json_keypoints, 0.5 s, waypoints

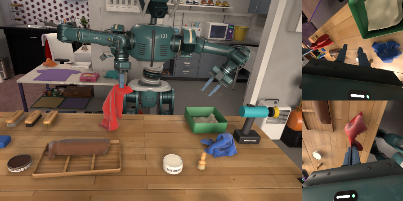R 402 -157 233, 11 -1 -99, -92 -37 -10, 3. L 413 268 223, 1 -56 -83, 59 68 -45, 33. Base. Camera 1352 -60 604, -90 5 -43, 3 100 6
{"right": {"points": [389.3, -156.6, 352.4, 412.3, -153.2, 234.1, 391.5, -161.7, 232.0]}, "left": {"points": [411.8, 335.1, 322.6, 428.1, 286.1, 211.1, 397.2, 250.5, 234.7]}, "base": [0.0, 0.0, 0.000]}

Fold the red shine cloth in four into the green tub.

{"right": {"points": [400.1, -132.7, 406.3, 425.9, -130.5, 288.7, 406.7, -136.2, 286.1]}, "left": {"points": [429.2, 328.8, 320.1, 449.5, 252.7, 225.7, 408.3, 230.2, 249.8]}, "base": [0.0, -0.2, 0.000]}
